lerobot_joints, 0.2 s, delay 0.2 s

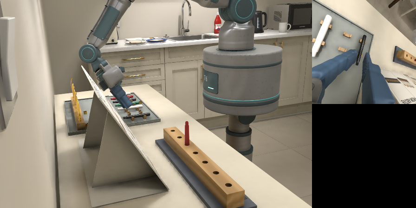R joints 3 65 80 19 68 -21, 547 50 73, -48 33 -81, 0 93 38, 19. Torso joints 275. Base. Camera 785 1216 444, -28 -91 -30, -95 30 -4
{"j1.pos": 2.9, "j2.pos": 64.6, "j3.pos": 79.9, "j4.pos": 19.4, "j5.pos": 67.8, "j6.pos": -21.3, "grip.pos": 21, "t1.pos": 275.3, "forward.pos": 0.0, "left.pos": 0.0, "turn_left.pos": 0.0}

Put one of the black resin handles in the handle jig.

{"j1.pos": 3.1, "j2.pos": 65.1, "j3.pos": 79.5, "j4.pos": 19.1, "j5.pos": 67.6, "j6.pos": -21.4, "grip.pos": 21, "t1.pos": 275.3, "forward.pos": 0.2, "left.pos": -0.2, "turn_left.pos": 0.0}
